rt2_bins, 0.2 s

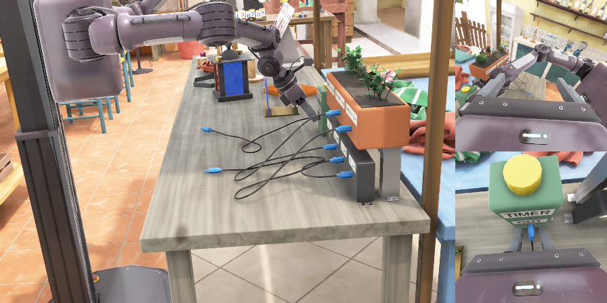R 682 -79 858, 56 -11 -82, -20 -98 0, 34. L 449 80 1235, -6 -98 -19, -98 2 18, 110. Base. Camera 149 -1510 1342, 17 92 -36, 97 -21 -8

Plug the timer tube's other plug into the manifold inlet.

0 128 128 128 128 128 128 176 128 128 128 128 128 128 0 128 128 128
